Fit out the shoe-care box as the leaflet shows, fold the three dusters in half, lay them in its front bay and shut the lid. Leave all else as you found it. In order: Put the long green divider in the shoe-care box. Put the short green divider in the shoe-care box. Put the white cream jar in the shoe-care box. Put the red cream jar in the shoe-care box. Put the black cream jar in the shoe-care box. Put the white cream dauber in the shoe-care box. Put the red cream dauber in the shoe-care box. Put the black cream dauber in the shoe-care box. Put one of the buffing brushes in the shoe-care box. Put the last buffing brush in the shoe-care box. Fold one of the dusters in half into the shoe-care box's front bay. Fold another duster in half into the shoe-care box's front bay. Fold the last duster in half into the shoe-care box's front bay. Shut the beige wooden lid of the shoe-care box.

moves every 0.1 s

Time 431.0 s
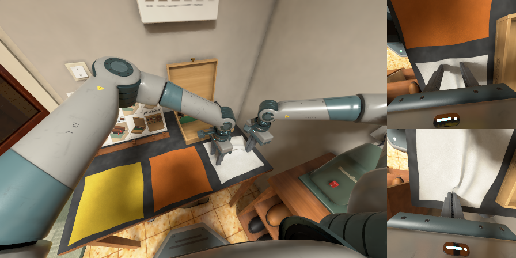C547 R575648350500600500467500594003e644550310 L529646335500600500467500594051e453540326 E489546

L499508499
L499508499
L499507499
hold
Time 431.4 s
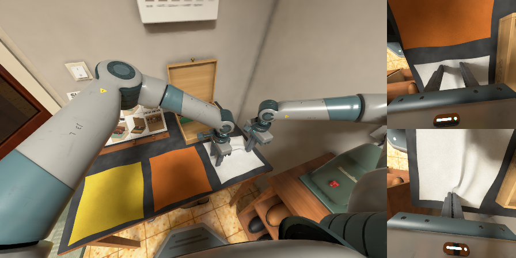C547 R575648350500600500467500594003e644550310 L529648335500600500467500594051e453542326 E489546

L500501499500500500497
L500501499500500500490
hold
hold
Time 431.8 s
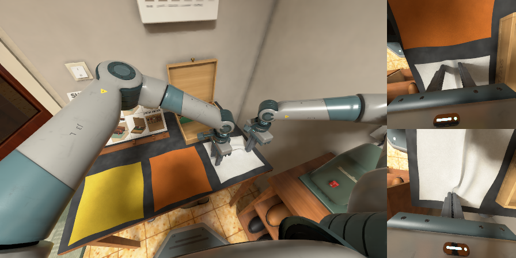C547 R575648350500600500467500594003e644550310 L529648335500600500467500594042e454542326 E489546

L499501499500500500495
hold
hold
hold
L499501499500500500492
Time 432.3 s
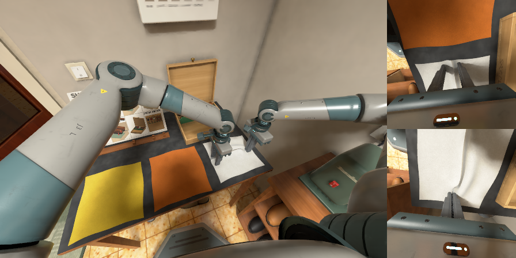C547 R575648350500600500467500594003e644550310 L529648335500600500467500594030e454542326 E489546

hold
hold
hold
L499501500500500500494
hold
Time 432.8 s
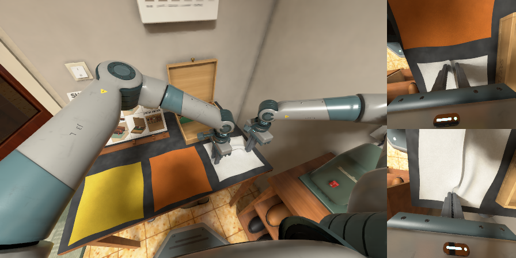C547 R575648350500600500467500594003e644550310 L529648335500600500467500594025e454542326 E489546

hold
hold
L499501499500500500494
hold
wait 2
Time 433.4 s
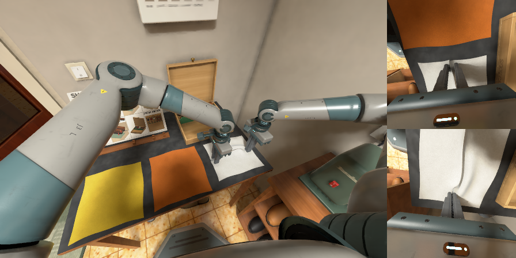C547 R575648350500600500467500594003e644550310 L529648335500600500467500594019e453542326 E489546

L499501499500500500493
hold
hold
hold
L499501499500500500493
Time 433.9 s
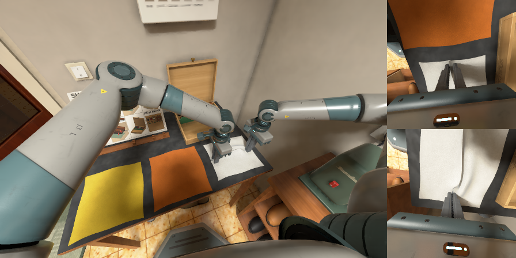C547 R575648350500600500467500594003e644550310 L529648335500600500467500594013e453542326 E489546

L499501499500500500493
hold
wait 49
R500496499 L500497498
R500492499 L500492498e500493499
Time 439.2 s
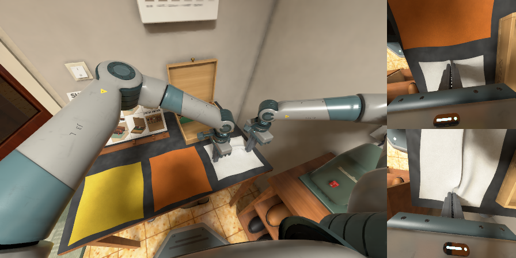C547 R575648350500600500467500594003e644550310 L529648335500600500467500594003e453542326 E489546

R499483499 L500483498
R499474499 L499475499
R498468499 L498469498
R498466499e500487498 L497466499
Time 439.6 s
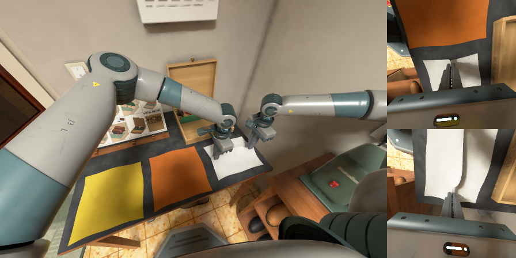C547 R575640350500600500467500594003e645548309 L528640335500600500467500594003e452537325 E489546

R496466503 L496466501
R493467506 L493468505
R489470510 L490471509
R485473514 L486473512
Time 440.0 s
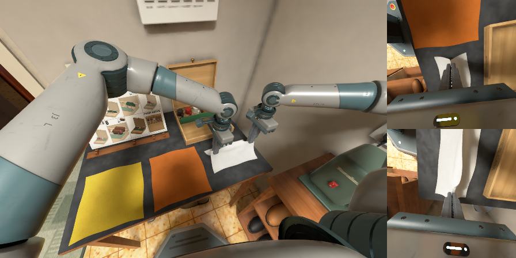C547 R572630353500600500467500594003e644544309 L526631337500600500467500594003e449531324 E489546

R483475516 L483474515500499500500
R482475518500499500500 L482475516e483486497
R482476518 L482476516
R483477516 L484477515
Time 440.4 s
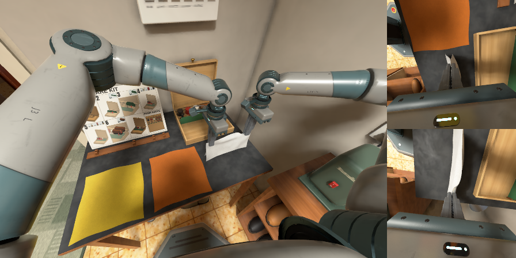C547 R567622359500600500466500594003e639540314 L521622342500600500466500594003e443526323 E489546

R487482512 L487481511
R490487509 L490487508
L494492504
hold
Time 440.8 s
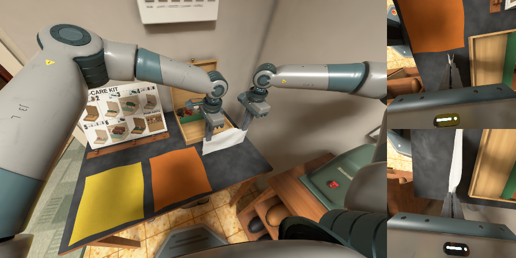C547 R564618362500600500466500594003e636538318 L518618345500600500466500594003e440524323 E489546

hold
hold
hold
hold
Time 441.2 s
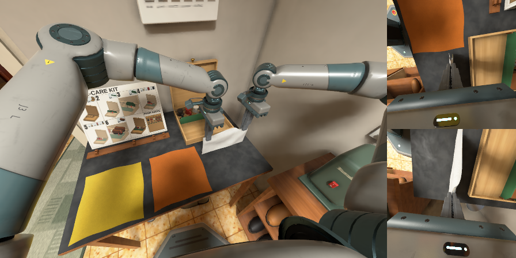C547 R564618362500600500466500594003e635538318 L518618345500600500466500594003e440524323 E489546

hold
hold
hold
hold
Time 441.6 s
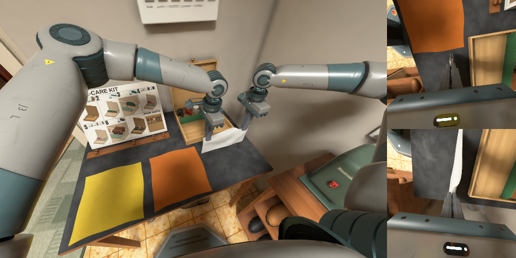C547 R564618362500600500466500594003e635538318 L518618345500600500466500594003e440524323 E489546

hold
hold
hold
hold
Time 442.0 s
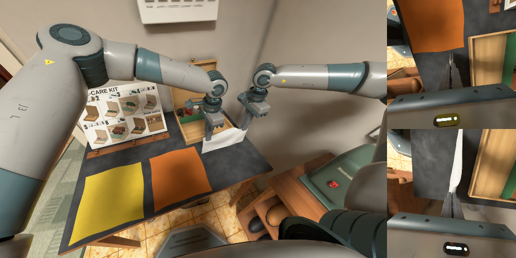C547 R564618362500600500466500594003e635538318 L518618345500600500466500594003e440524323 E489546

hold
hold
hold
hold
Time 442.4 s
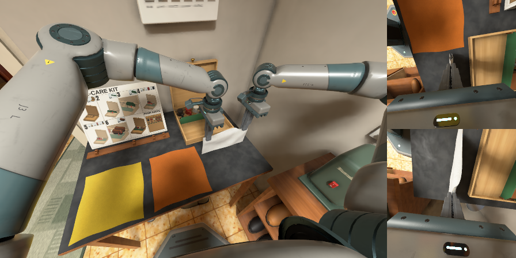C547 R564618362500600500466500594003e635538318 L518618345500600500466500594003e440524323 E489546

hold
hold
hold
R497497501e496495503 L497498501
R494495504 L494496504
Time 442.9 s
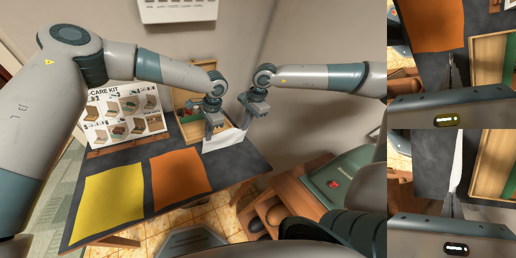C547 R564618362500600500466500594003e635537318 L518618345500600500466500594003e440524323 E489546

R488490509 L488491509
R483488513 L482488513
R478485517 L478485517
R476484519 L476485518
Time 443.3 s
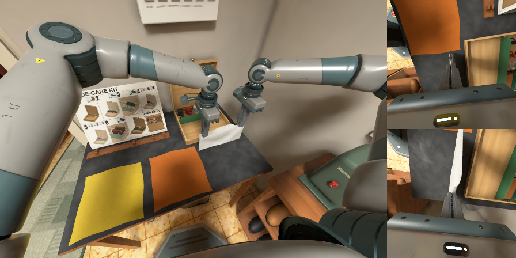C547 R559615366500600500466500594003e630534322 L513615349500600500466500594003e436523322 E489546

R477485522 L477486521
R480488524 L480488524e489500499
R483492527 L483492527501499500500e495502500
R485496530 L485495530e499506502
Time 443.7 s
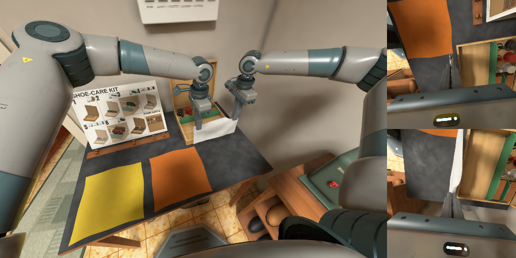C547 R552611374500600500466500594003e623532328 L506611358500600500466500594003e431523322 E489546

R486498531 L486498531e502510503
R487498532 L487498532e504512504
R487498532 L487499532e506512504
R487497533 L488498532e507513504
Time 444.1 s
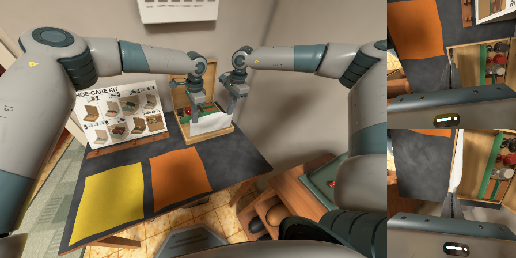C547 R548611385500600499466501594003e615532333 L502611368500600500465500594003e432526322 E489546

R488498532 L487499532e509513504
R488498532 L487498532e511512504
R488498532 L487498532
R487498532 L487498532
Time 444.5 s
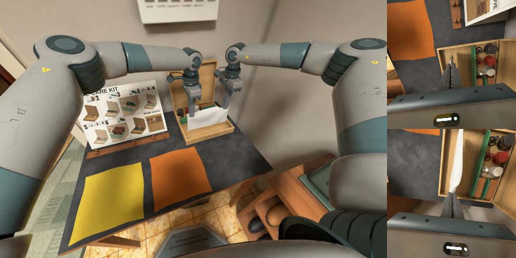C547 R544610396500600499466501594003e606532338 L498610379500600500466500594003e434529324 E489546

R487498532 L487499532
R487499532 L487499532
R488501532 L487502532
R488506531 L488506530
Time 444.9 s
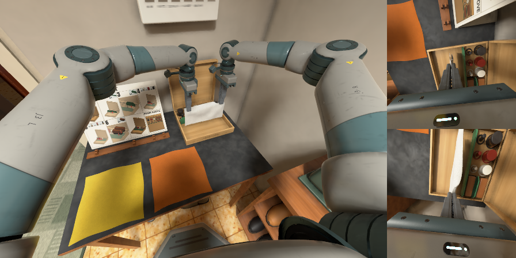C547 R540611407500600499466501594003e595534343 L494611391500600500466500594003e439534325 E489546

R489510528 L489511527
R491515523503500500500 L491515522502500501500
R495520513505500501500 L494521512504500502500e511514501
R499524502507500502500 L498524502507500503500
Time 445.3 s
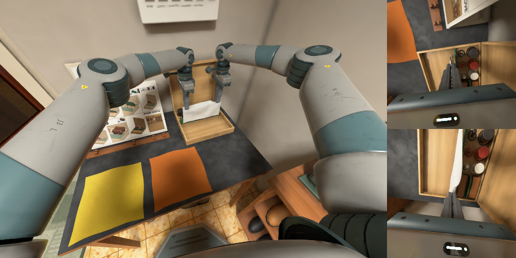C547 R537615416499600501466499594003e588538346 L491616399500600501466499594003e446541325 E489546

R503523490510500503500e528506492 L502523490510500504500
R506520482512500504500 L505519482513500504500
R507517477514500505500 L507518477514500504500
R507517475514500506500 L508517475514500504500
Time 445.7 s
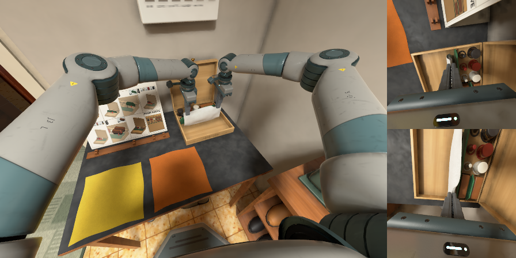C547 R538623412496599514466485593003e600539342 L492623395494599514466485593003e438537325 E489546

R507518476514499506500 L507518476514500504500
R506517478513499505500 L507518478513500504500
R504514482510500504500 L504514482510500503500
R502509487507500503500 L503509487507501502500
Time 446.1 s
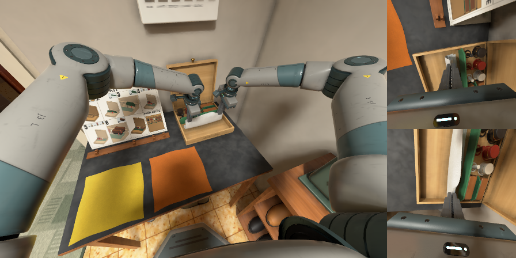C547 R541629405490595529467469589003e613542336 L494629388489595529467469589003e436532324 E489546

L501504492
R500502496
hold
hold
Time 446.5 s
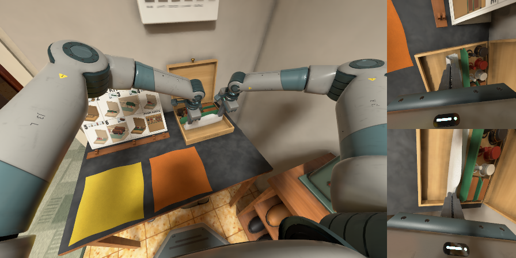C547 R541631404489594532468466588003e616543335 L495631387489594532468466588003e436532324 E489546

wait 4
R500498499
hold
hold
R500500497502500501500 L500501497501499501500
R501502495503500501500 L501503495503499501500
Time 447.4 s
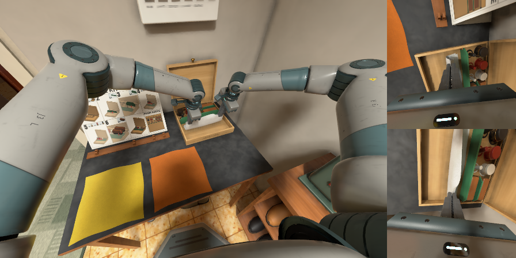C547 R541631403488594532468466588003e616543334 L495631387489594532468466588003e436532324 E489546

R503507491506500502500 L503507491506500502500e510497500
R504510488508500503500 L504510488508500503500
R504513485510500503500 L504513484510500504500
R505515483511500504500 L505515483510500504500e512509502
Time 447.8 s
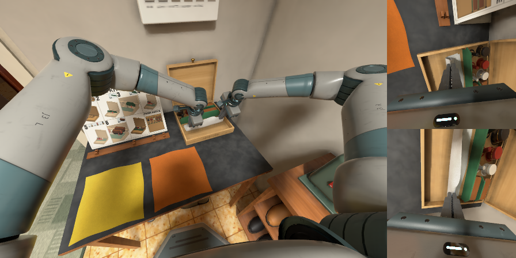C547 R543634400486591540469458585003e621546331 L496634383486591539469458585003e440530324 E489546

R505516482510500504500 L505516483510500504500e507516503
R505516482509500504500 L505516482509500503500e507520504
R504515483508500503500 L505516483508500503500e506523504
R504514484508500503500 L505514484507500503500e504525504
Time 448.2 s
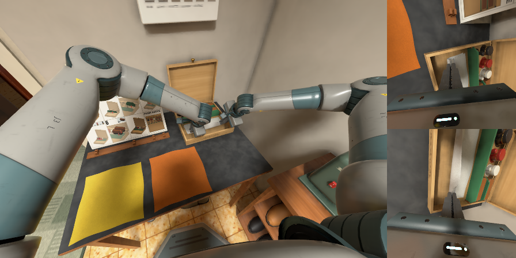C547 R544640395482585549471448580003e628552326 L498640378482585549471448580003e442535325 E489546

R503511487506500502500 L504512487506500502500e502522503
R502508490504500501500 L502508490
hold
hold
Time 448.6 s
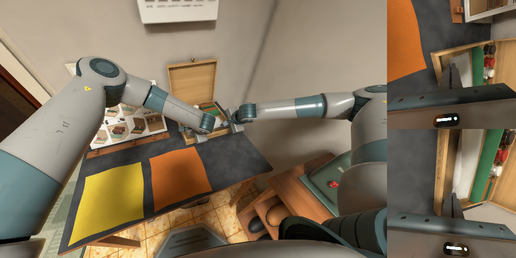C547 R545643391481582554472443577003e631556324 L499643375481582553472443577003e443540326 E489546

hold
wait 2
R500499499 L499499499501500500500
R501499499501500500500 L499499498
R502499499 L498499497
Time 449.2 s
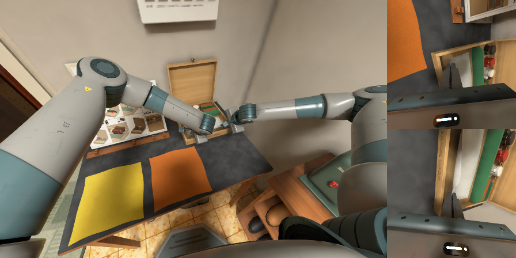C547 R546643391481582554472443577003e631556324 L499643375481582554472443577003e443540326 E489546

R503499498502500501500 L498499497501500501500
L497499497
R503499499 L497500497501500501500
hold
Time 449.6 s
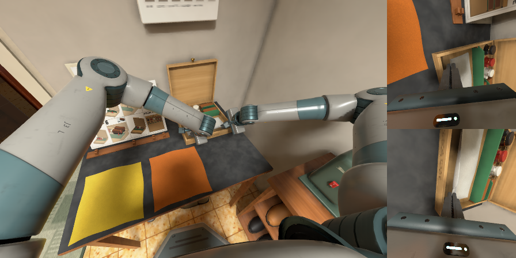C547 R546643391479581555472441576003e632556322 L499643374480581555472442576003e443540326 E489546

hold
hold
R502499500500501499513 L498499499500499500512
hold
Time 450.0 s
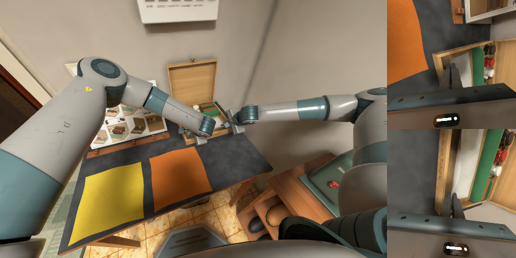C547 R547643391479581555472441576016e633556322 L499644374480581555472441576012e443540326 E489546

hold
hold
R499498499
R499497498 L500497498
R500494496e500496500 L500495496
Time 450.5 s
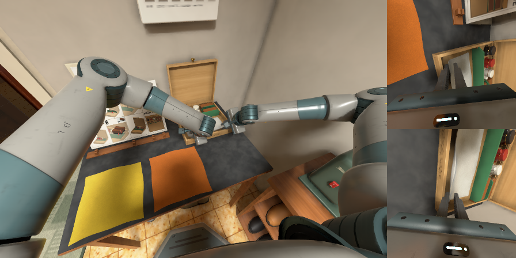C547 R547643391480581555472442576016e632556322 L499643374480581555472442576015e443540326 E489546

R501490494e504495497 L501490494
R502487491e505492496 L502486491
R502484490 L503483490
R502482489 L502482489
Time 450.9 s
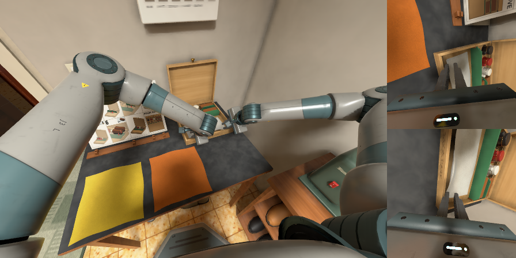C547 R548639389480581555472441576016e634554321 L500639371480581555472442576015e443537326 E489546

R503480490 L502481490
R502480491 L502480491
R502480493 L502480493
R501481493 L501482493
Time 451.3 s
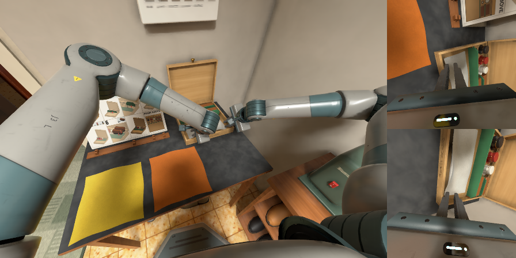C547 R548633386480581555472441576016e636552319 L501633369480581555472442576015e442533325 E489546

R501485495 L501485495
R501489496 L500488496
R500493497
hold
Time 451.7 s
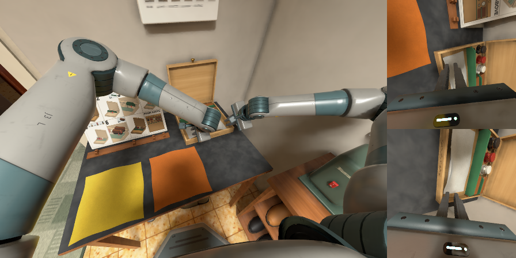C547 R549630385480581555472442576016e638550317 L501630368480581555472442576015e442530324 E489546

hold
hold
R497498495499500500500 L498498495499500499503
R495497489497500499507 L495497490497500499508
R490495480494500497500 L491495480494500498500e485492498
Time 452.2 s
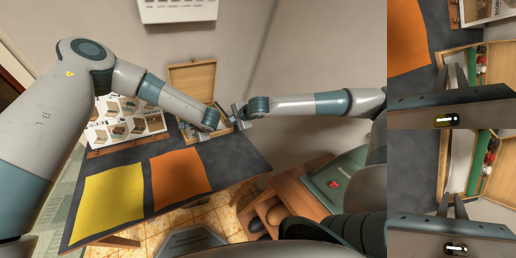C547 R548629384480582554472443577023e637550317 L500629366480582554472443577023e441530324 E489546

R486493471490500496507e487486512 L487493471490500496506e477489497
R483491464488500495500e484482515 L484491464487500495500
R481491460486500495505e480481517 L482491461486500495506
R480492459486500495500e478483518 L481493460486500495500
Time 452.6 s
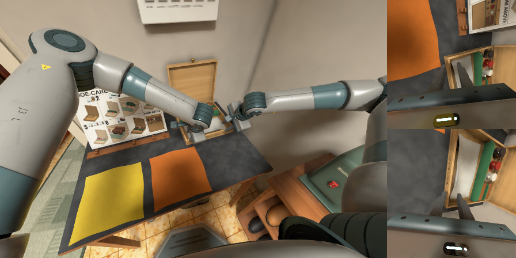C547 R544627373484589544470454583035e633545322 L496627356485589543469454583035e432526323 E489546

R479494459486500495505 L480494460486500495505
R477497461488500496500 L477498462488500496500
R474501462489500496504 L474501464489500496503
R472504464490500496500 L472505465490500497500
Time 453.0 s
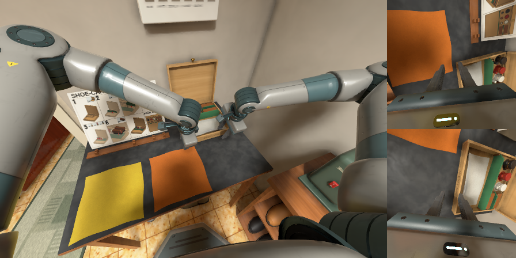C547 R537626360489595530468468589044e625540328 L489626344489595530468468589043e420525321 E489546

R471506465491500497504 L471506466491500497504
R470506465491500497500e465495523 L471507465491501497500
R471507465492500497504 L471507466491501497504
R471507465492500497500 L471507466491501497500e466506489
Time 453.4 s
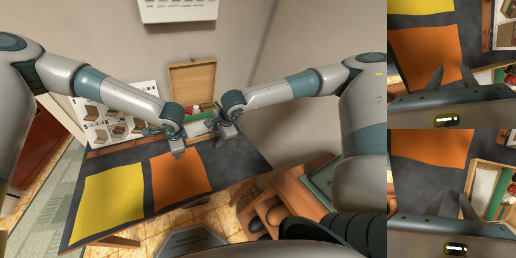C547 R527628349493598520467478592052e613539336 L480628332493598520467478592051e407526317 E489546

R470507466492500497504 L471507466491500498504
R470507466491500497500 L471507466492500498500
R470507466491501497504 L471507466492500497504
R470506466491501497500 L471507466492500497500
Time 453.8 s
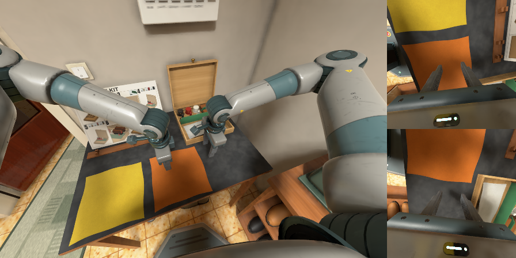C547 R517631338496599511467488594060e600540343 L470632321496599511467488594059e396529313 E489546

R471507466492501497500 L472507467491500497503
R474511469493500498500 L475511470492500498500
R478516474494500498500e467512511 L479516474493500498500
R485523481e475516508 L486523482
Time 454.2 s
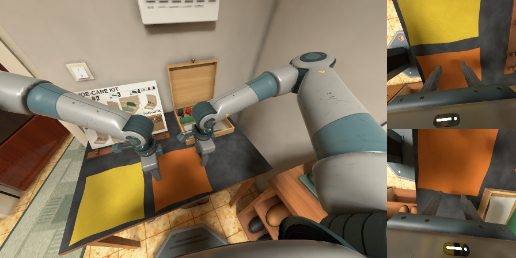C547 R509635328500600502467498594060e587543347 L462635312500600502467498594062e385533308 E489546

R492527489497500500503 L492528489e494521500
R497525495 L497525495
R499519498 L500519498
R500511499 L500511499
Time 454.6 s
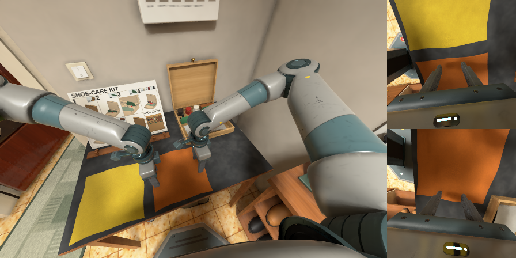C547 R507643325500600500467500594063e583548349 L460643309500600500467500594062e383539308 E489546

hold
R500501499
hold
hold
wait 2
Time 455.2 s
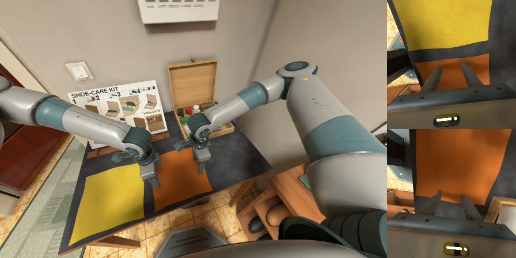C547 R507645325500600500467500594063e583549349 L460645309500600500467500594062e384540308 E489546

hold
L501499499
L502499500
hold
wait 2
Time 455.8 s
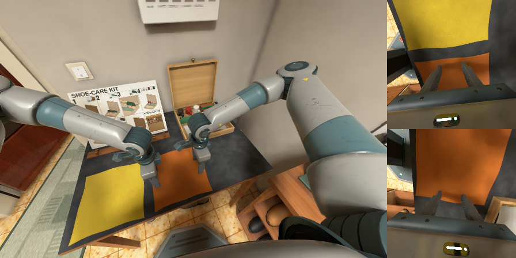C547 R507645325500600500467500594063e583549349 L460645309500600500467500594062e384540309 E489546

hold
R500501499 L500501499
R500504499 L500504499
R500508499 L500508499
R500511499 L500511499
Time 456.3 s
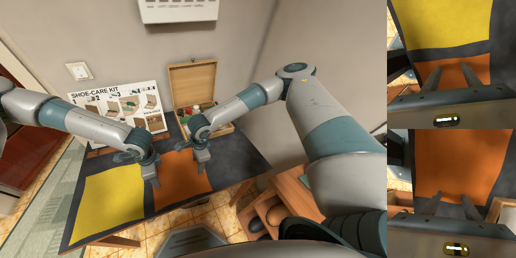C547 R507646325500600500467500594063e583550349 L460646309500600500467500594062e384541309 E489546

R500510499 L500511499
R500508499 L500508499
L500504499
hold
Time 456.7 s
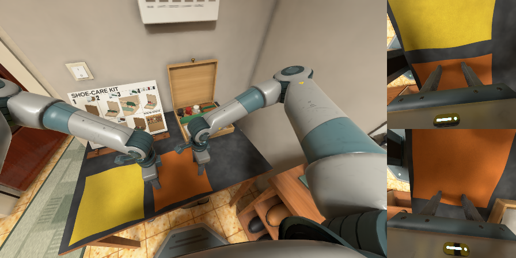C547 R506649325500600500467500594063e583552349 L460649309500600500467500594062e384543309 E489546

R501500499500500500497
R501501499500500500490 L500501499500500500490
L500501499500500500490
hold
